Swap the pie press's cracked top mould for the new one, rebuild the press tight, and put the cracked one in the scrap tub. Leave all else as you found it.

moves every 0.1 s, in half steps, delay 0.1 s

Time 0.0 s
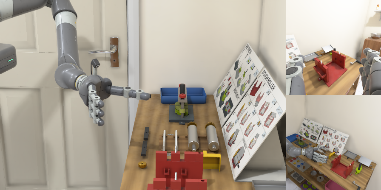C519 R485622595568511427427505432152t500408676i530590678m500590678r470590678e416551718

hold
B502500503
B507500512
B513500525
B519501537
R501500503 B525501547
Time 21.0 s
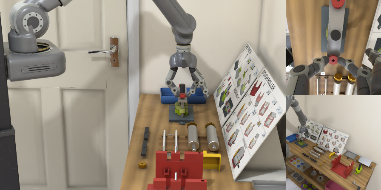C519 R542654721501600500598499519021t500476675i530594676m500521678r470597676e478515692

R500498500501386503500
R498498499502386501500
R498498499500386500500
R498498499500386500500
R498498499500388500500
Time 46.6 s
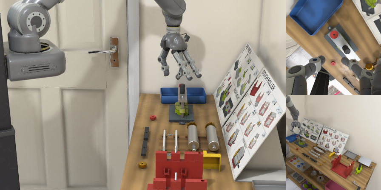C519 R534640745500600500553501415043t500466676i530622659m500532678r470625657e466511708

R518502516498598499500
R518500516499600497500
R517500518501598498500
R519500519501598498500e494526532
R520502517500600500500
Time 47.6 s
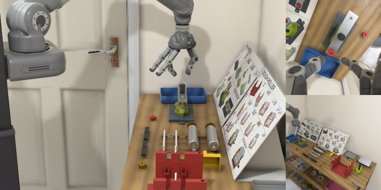C519 R543641755500600500404500473043t500466676i530622659m500532678r470625657e461526727

R503498503500518500500
R500500500
hold
hold
R500520500t500502500i500503498m500497500e494520517
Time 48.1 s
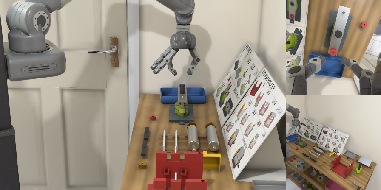C519 R544641756500600500401500486043t500466676i530622659m500532678r470625657e460527728

R500542500t500506498i500501499m500490497r500497502e496538526
R499552502t500502499i500502498m500497499r500500499
R500548500t500508498i500498502m500490497r500497503
R501538496t500501501i500501499m500502502r500502498
R501528498t500503500i500499501m500495500r500500501
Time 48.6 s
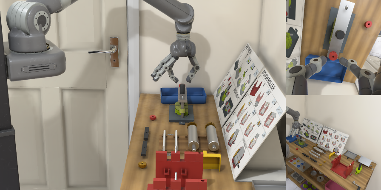C519 R544652755500600500401500486030t500471675i530623658m500524676r470623658e461536732

R499516502t500499501i500501499m500504502r500501499
Rt500499501i500503497r500503497
Rr500502498
hold
Rt500504500m500496500
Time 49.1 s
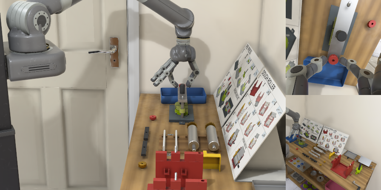C519 R544655756500600500401500486033t500470676i530622659m500527678r470624657e462537732

R500500500498498499500t500505500i500503497m500495500
R499500497498496499500t500505500m500495500
R498500499500496500500t500505500m500495500
R500500500500494500500t500504499i500503497m500494498
R500500500500492500500t500512496i500499500m500481493r500494505
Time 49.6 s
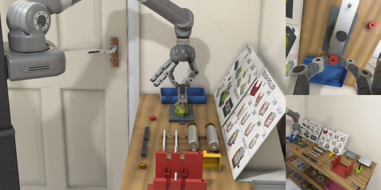C519 R544655756500600500402500482024t500475676i530621660m500522678r470624657e461537732

R500500500500484500500t500520492i500496503m500470486r500493506
R500498500500448500500t500522490i500494505m500468484r500493506
R500498500500408500500t500523490i500495504m500467484r500492506
R500498500500390500500i500496503r500492506
R500498500500388500500t500522491i500496503r500492506
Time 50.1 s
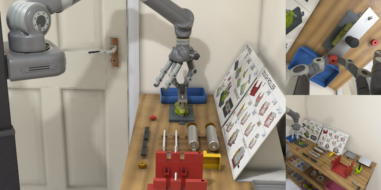C519 R544655755500600499430500428020t500476675i530612667m500520677r470614666e465534728

R500498500502388501500r500492505
R500498500502386501500r500492505
R500498500500388500500
R500498500500388500500i500499501r500493504
R500498500499388502500
